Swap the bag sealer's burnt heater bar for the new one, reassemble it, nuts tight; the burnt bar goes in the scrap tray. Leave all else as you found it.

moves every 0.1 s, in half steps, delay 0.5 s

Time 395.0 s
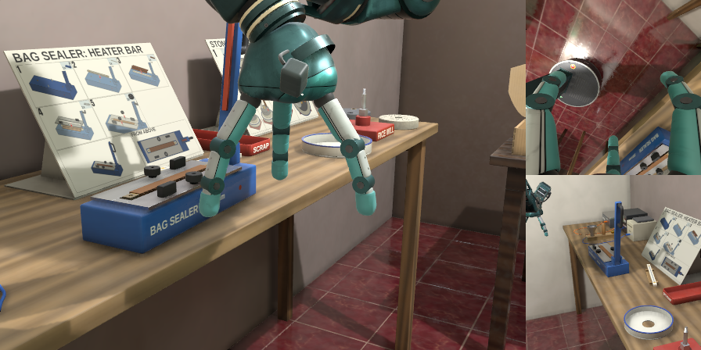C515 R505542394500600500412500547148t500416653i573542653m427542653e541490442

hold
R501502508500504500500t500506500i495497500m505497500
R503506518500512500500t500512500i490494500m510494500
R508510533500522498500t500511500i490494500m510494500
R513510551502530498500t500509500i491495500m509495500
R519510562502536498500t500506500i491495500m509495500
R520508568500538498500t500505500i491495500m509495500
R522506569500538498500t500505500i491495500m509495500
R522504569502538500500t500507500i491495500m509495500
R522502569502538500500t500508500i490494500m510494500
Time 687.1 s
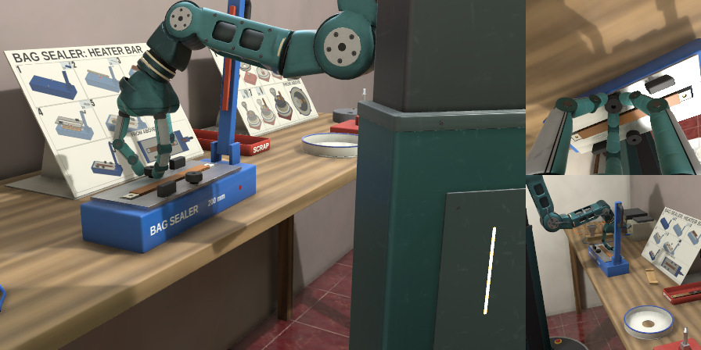C515 R453562492500600500600500509023t500481652i517510652m482510652e531510467

Rm497502501
hold
hold
hold
R500480500
R502460500
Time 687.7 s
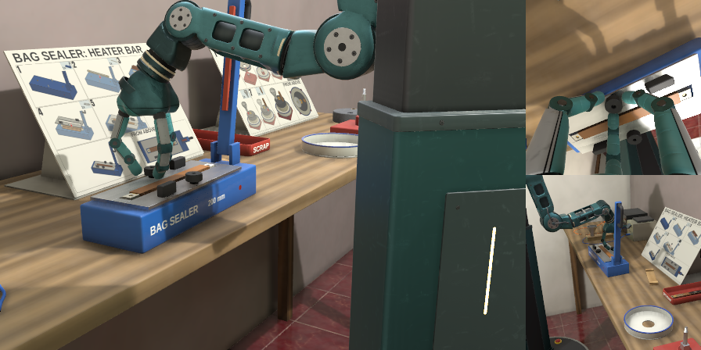C515 R453562492500600500600500508032t500476651i521512652m479512652e531510467

R509458494500486502500
R519470491500472500500
R522484488500466500500
R522492488500464500500
R522498488500462500500
R523498490500462498500
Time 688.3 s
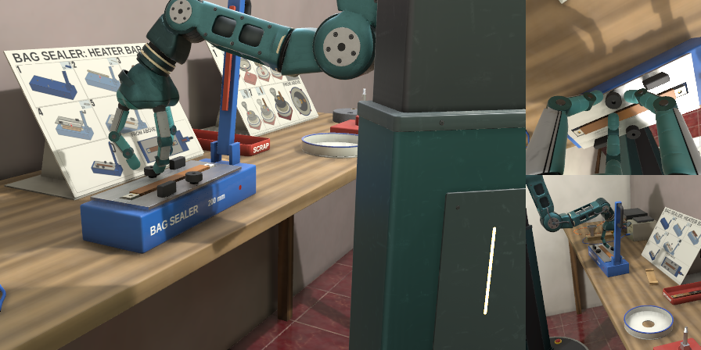C515 R453559491500600500600500508037t500473652i524514652m477514653e530510467

R523500490500464498500
R522500488500464500500
R522500488500464500500
R522500488500462498500
R522500488500462498500
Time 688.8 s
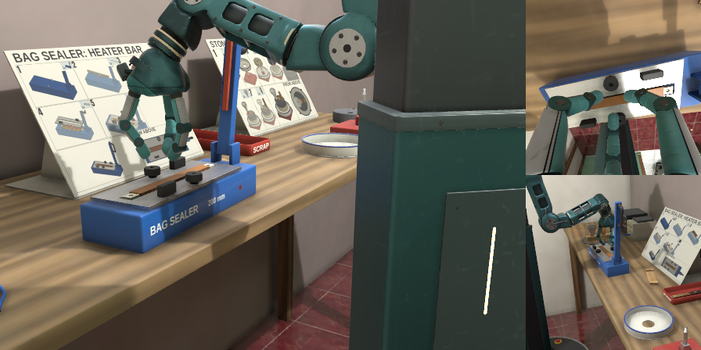C515 R458553488499600501593501538037t500473652i524514652m477514653e533511467

R522502488500464498500
R522502488498464500500
R524506488498464500500
R523518490500468498500
R517532491500474498500t500502500i498499500m503499500
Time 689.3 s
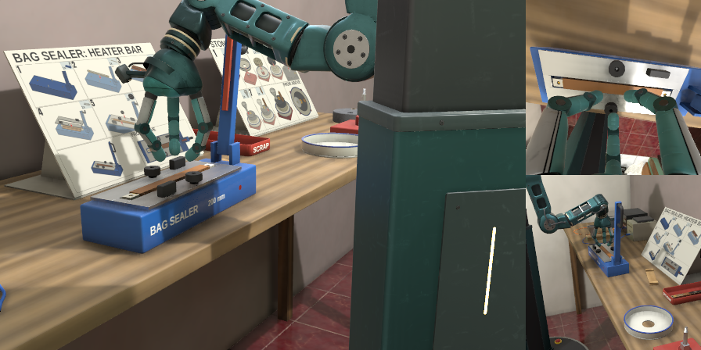C515 R464553485499600501575500567037t500473652i524514652m477514653e535511467

R509538494500484500500t500507500i493496500m507496500
R504534499500494500500t500502500i497498499m504498499
R500520502t500511496i486492493m514492493
Rt500503500i497498500m503498500
Rt500498501i502501501m499501501
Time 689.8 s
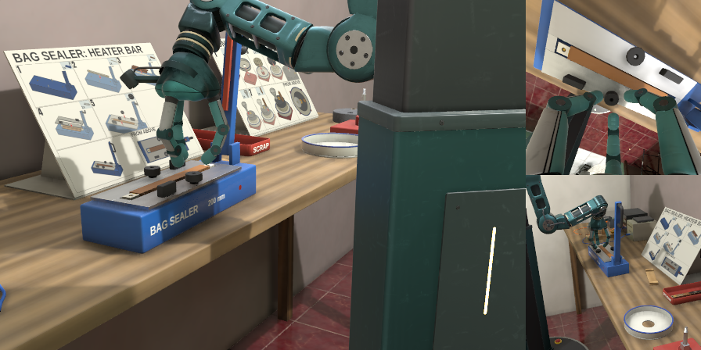C515 R470555482499600500549500587037t500473652i524514652m477514653e536511467

Rt500508496i490494495m512493494
R500502500500502500500t500519490i477487485m525486484
R498500500500510500500t500525486i470483478m531482477
R498500500500524500500t500523487i472484480m529483478
R500500500500556500500
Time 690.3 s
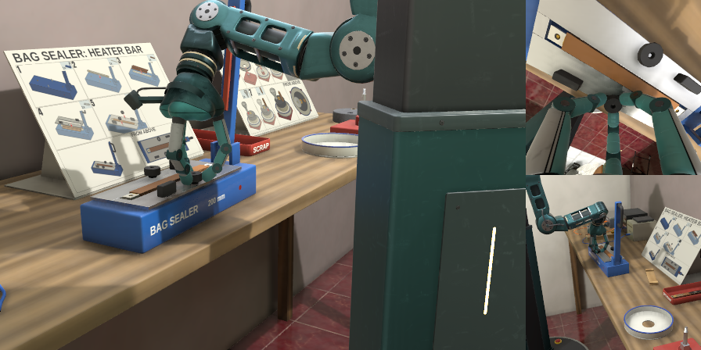C515 R472562482500600500543500590023t500480651i517510651m483510651e537511466

R500498500500590500500
R500498500500606500500
R500498500502608502500
R500498500502606502500
R498498500500600502500t500518490i477487485m524486484
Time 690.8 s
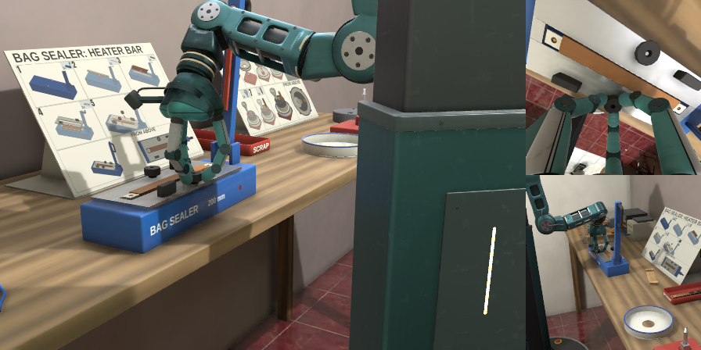C515 R472562482500600500550500586020t500481651i515509650m484509651e538512465

R498498500500562502500t500507497i491495495m510494495
Rt500499500i500500501m500500501
R498498500500496500500t500499500i501500500m499500500
R498500500500484500500t500498500i501501500m499501500
R500502500500454500500t500498500i501501499
